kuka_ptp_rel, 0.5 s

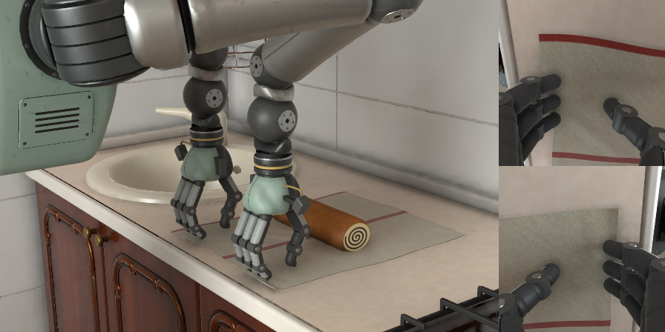R joints 101 23 -120 121 -63 -4 4, 397 -101 22, -1 -1 -100, -100 0 1, 44, tips 0 -32 145, 23 30 147, 0 30 147, -23 30 147. L joints 102 25 -121 122 -62 -4 4, 397 107 26, -1 0 -100, 100 2 -1, 44, tips 0 32 145, 23 -30 146, 0 -30 146, -23 -30 146. Torso joints 755. Base. Camera -284 -1121 519, 51 82 -27, 84 -54 -2

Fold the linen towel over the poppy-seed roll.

R: PTP_REL {A1 -1.08, A2 -0.27, A3 -0.52, A4 -1.19, A5 0.52, A6 -0.66, A7 -0.91}
R: GRIP(44.0)
L: PTP_REL {A1 -1.07, A2 -0.27, A3 -0.47, A4 -1.04, A5 0.49, A6 -0.70, A7 -0.78}
L: GRIP(43.9)
L: SET_index({index_x 0.0, index_y -0.3, index_z 1.2})
L: SET_middle({middle_x 0.0, middle_y -0.3, middle_z 1.3})
L: SET_ring({ring_x 0.0, ring_y -0.3, ring_z 1.3})
